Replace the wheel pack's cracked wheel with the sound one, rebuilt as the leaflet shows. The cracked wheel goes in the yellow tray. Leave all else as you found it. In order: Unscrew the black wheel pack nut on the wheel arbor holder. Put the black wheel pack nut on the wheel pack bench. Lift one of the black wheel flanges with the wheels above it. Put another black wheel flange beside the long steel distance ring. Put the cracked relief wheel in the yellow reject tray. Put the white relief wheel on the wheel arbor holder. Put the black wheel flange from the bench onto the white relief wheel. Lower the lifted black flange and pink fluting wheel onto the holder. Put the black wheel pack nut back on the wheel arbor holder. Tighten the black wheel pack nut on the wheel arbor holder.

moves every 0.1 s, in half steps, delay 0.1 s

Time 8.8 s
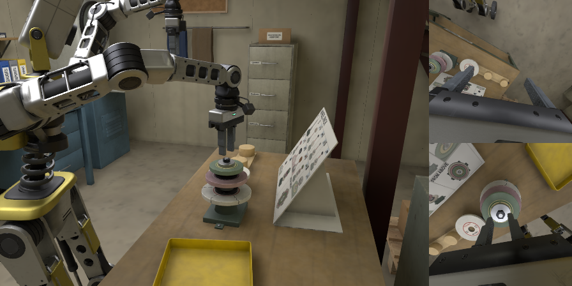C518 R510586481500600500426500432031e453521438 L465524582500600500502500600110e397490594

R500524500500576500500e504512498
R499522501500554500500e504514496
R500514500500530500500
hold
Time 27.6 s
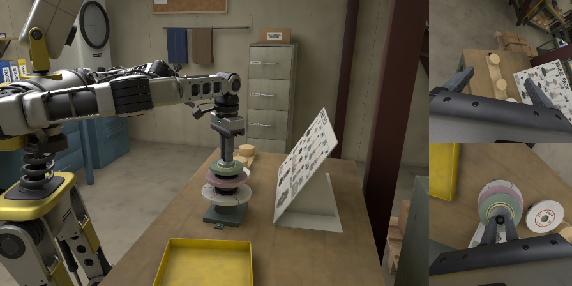C518 R510591480500600500453500588018e456534432 L494568583581552527553457427110e401555618

L557472433525534460500e525524490
L549476439522532460500e521518489
L540484439519530463500e515518492
L532492440518528468500e515516492
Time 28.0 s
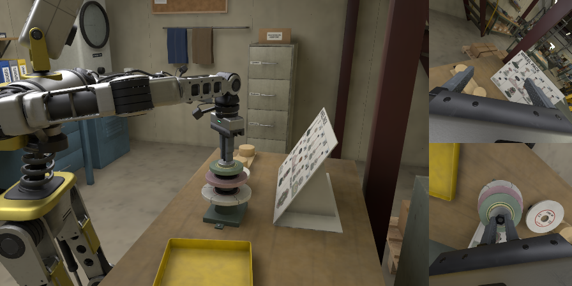C518 R510591480500600500453500588018e456534432 L506562568597522511519462409110e406560615

L523500441518528473500e511516494
L516508440518530476500e509516492
L508516437519530479500e512510492
L502520438517528483500e511510494
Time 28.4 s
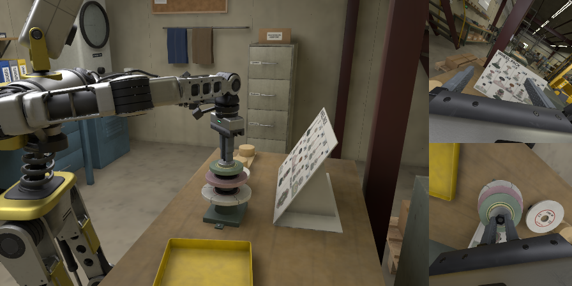C518 R510591480500600500453500588018e456534432 L511563554600503491491474404110e409563614

L496520438518528486500e509512492
L491524444518526489500e508508494
L490526451516522491500e507508495
L490524457514520494500e507508495
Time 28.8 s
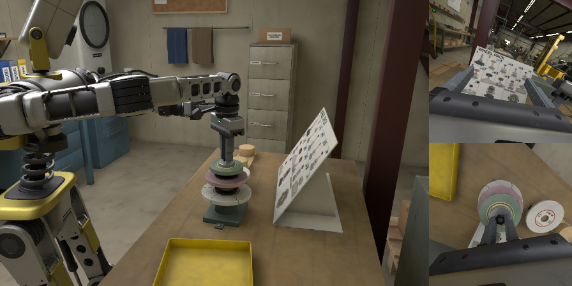C518 R510591480500600500453500588018e456534432 L510568541596495471470489405110e411566612

L489524464512518495500e504508496
L491518471511514496500e504502498
L492514479507510498500
L495508488504506498500
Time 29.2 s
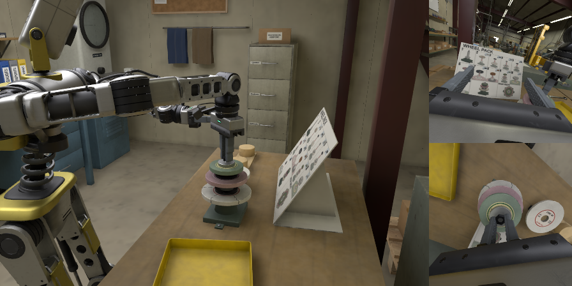C518 R510591480500600500453500588018e456534432 L508572534591495459459499409110e412567611

hold
hold
L500500500
hold
R500500500500500500513
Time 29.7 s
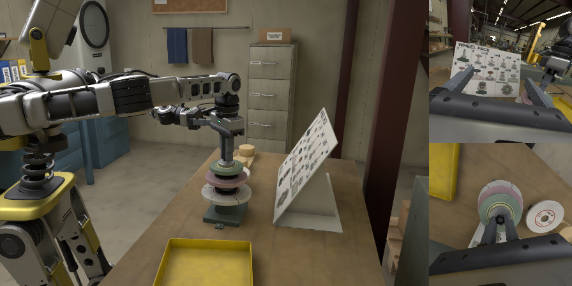C518 R510591480500600500453500588018e456534432 L507573532590495457457500410110e412567611

R500500500500502500500
hold
R500500500500502500500
R500500500500504500500
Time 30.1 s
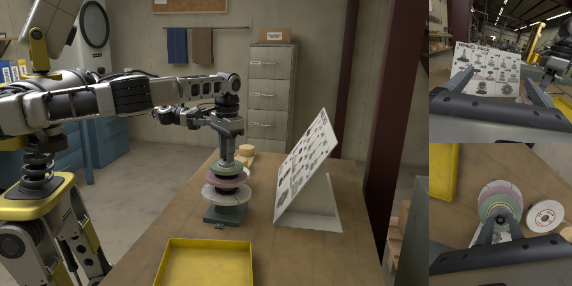C518 R510591480500600500454500589031e456534432 L507573532590495457457500410110e412567611

R500500500500536500500
R500500500500582500500
R500500500500608500500
R500500500500614500500
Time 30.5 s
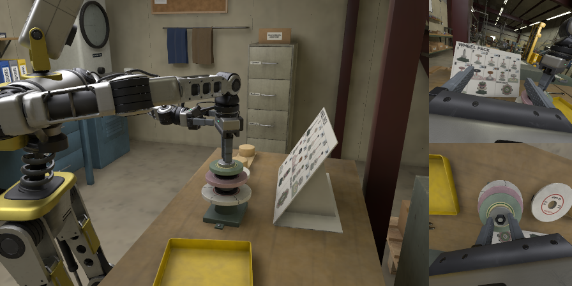C518 R510591480500600500503500600031e456534432 L507573532590495457457500410110e412567611

R500500500500616500500e497486503
R500500500500616500500
R500498500500616500500
R500500500501616501500
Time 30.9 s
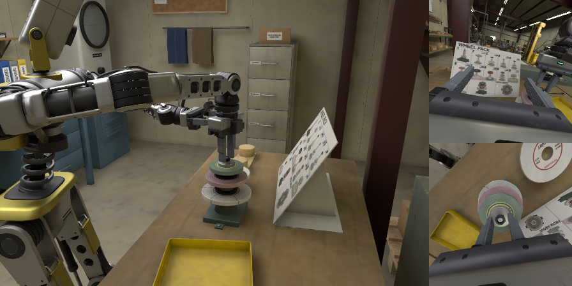C518 R510591480500600500579500562031e456531433 L507573532590495457457500410110e412567611

R500500500501616501500
R500500500500616500500
R499500501499614499500
R499500501500614500500
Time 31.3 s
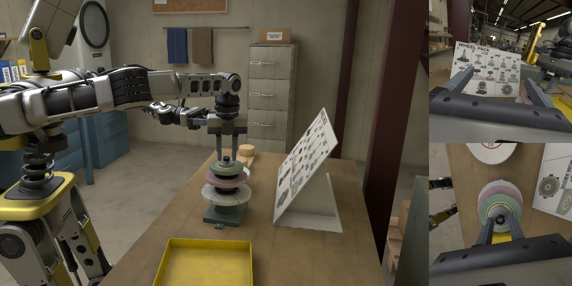C518 R510591480500600500598500480031e456530433 L507573532590495457457500410110e412567611

R500500500500616500500
R501500499500616500500e498486506
R500500500500616500500
R500498500500616500500
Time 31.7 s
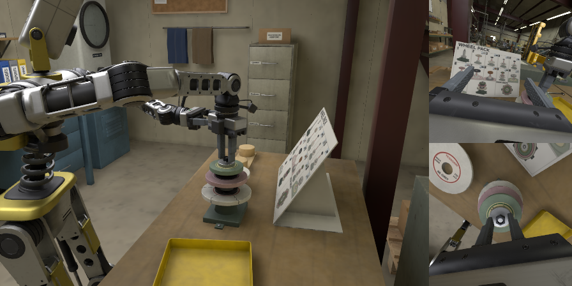C518 R510591480500600500548500412031e455528434 L507573532590495457457500410110e412567611

R500500500500616500500
R500500500500616500500
R500500500500614500500
R500500500500614500500
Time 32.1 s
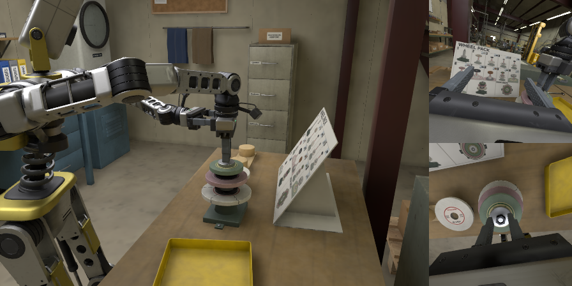C518 R510591480500600500464500407031e455526435 L507573532590495457457500410110e412567611

R500500500500616500500
R500500500500616500500e496484510
R500500500500616500500
R500500500500614500469
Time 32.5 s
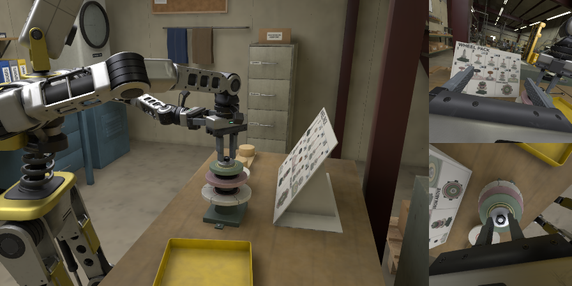C518 R510591480500600500405500468031e454523436 L507573532590495457457500410110e412567611

R500500500500580500500
hold
hold
R500500500501496501500
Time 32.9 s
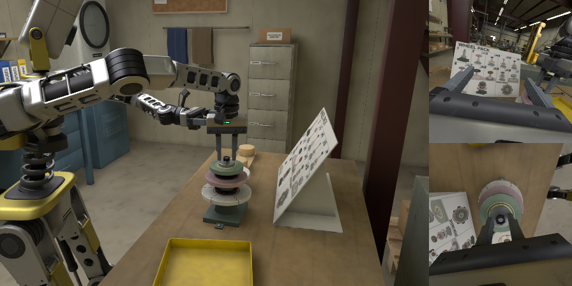C518 R510591480500600500400500502031e454522437 L507573532590495457457500410110e412567611

R500500500501464501500
R499500499500418500500
R500500500500392500500
R500500500500386500500
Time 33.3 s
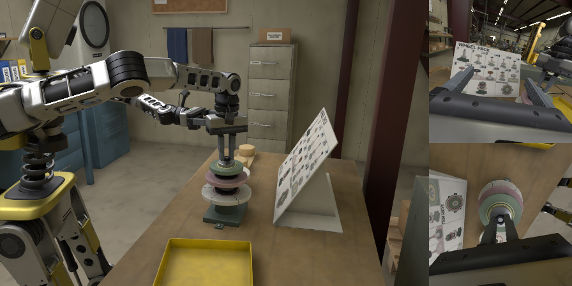C518 R510591481500600500412500453018e454524436 L507573532590495457457500410110e412567611

R500500500500384500500
R500500500500384500500
R500500500501384499500
R500500500501384499500
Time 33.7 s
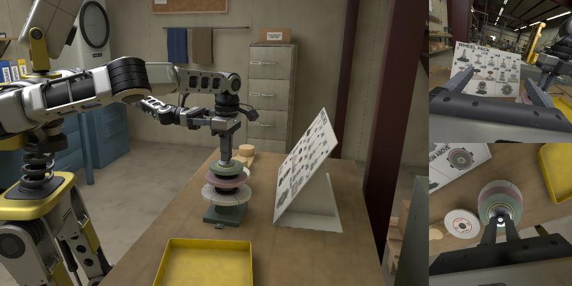C518 R510590480500600500479500402018e455527434 L507573532590495457457500410110e412567611

R500500500500384500500e500504497
R500500500500384500500
R500500500501384499500
R500500500500386500500 L500500500500500500476
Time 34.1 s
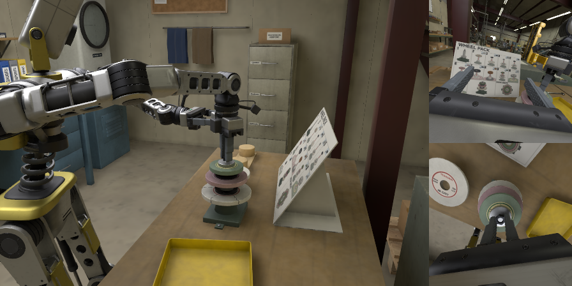C518 R510590480500600500561500421018e455528433 L507573532590495457457500410110e412567611

R500500500500386500500 L494512486499502501500
R500500500500384500500 L484528464499504501500
R500500500500384500500 L474546445499504501500
R500500500500384500500 L468558431500504500500
